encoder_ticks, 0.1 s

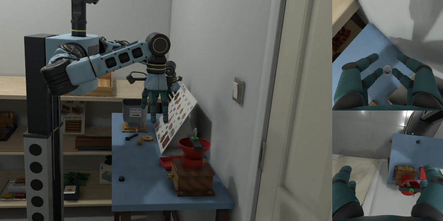R joints 63 80 -42 100 -91 112 90, 418 -445 336, 0 0 -100, -30 95 0, 112, tips 19 -79 123, 19 79 123, -19 79 123, -19 -79 123. L joints 66 80 -83 80 -110 62 -29, 477 590 131, 20 28 -94, 81 -59 0, 37, tips 19 27 131, 19 -26 131, -19 -17 130, -19 16 130. Torso joints 767. Base. Camera 491 -1543 653, -3 96 -27, 100 5 6
2767,2961,1567,3180,1016,3318,3071,112,19,-79,123,19,79,123,-19,79,123,-19,-79,123,2804,2959,1099,2963,799,2755,1723,37,19,27,131,19,-26,131,-19,-17,130,-19,16,130,767,0,0,2048

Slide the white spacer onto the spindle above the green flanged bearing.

2768,2960,1567,3180,1015,3318,3071,112,19,-80,123,19,80,122,-19,80,123,-19,-80,122,2864,3005,1155,3012,833,2850,1615,37,19,27,131,19,-27,131,-19,-11,129,-19,9,128,767,0,0,2048
